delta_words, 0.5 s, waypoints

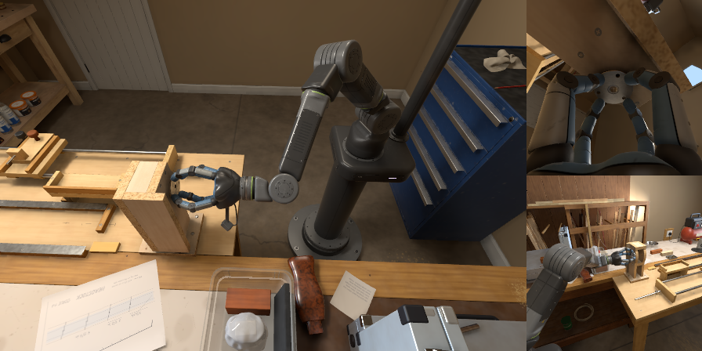R -198 495 382, -100 1 3, -1 -100 0, 47, tips 0 -30 146, 32 -1 146, 0 32 146, -33 -1 146. Camera 1560, 1 76 65, 100 -1 0

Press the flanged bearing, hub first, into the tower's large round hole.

R left 18 away 1 tipaway 0 close 15t500513494i479500492m500481492r522501492
